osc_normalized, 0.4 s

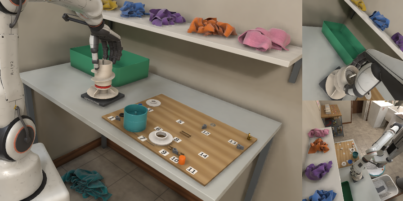R 517 383 180, 1 -2 -100, 80 59 0, 76, tips 21 19 177, 31 116 178, 6 117 178, -18 110 173, -39 113 155. Base. Camera 19 -666 572, 54 71 -44, 82 -57 8

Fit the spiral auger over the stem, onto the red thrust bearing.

[-0.002, 0.000, -0.014, 0.000, 0.000, 0.000, 0.10, 0.000, 0.000, 0.000, 0.000, 0.000, 0.000, 0.000, 0.000, 0.000, 0.000, 0.000, 0.000, 0.000, 0.000, 0.000, 0.000, 0.000, 0.000]
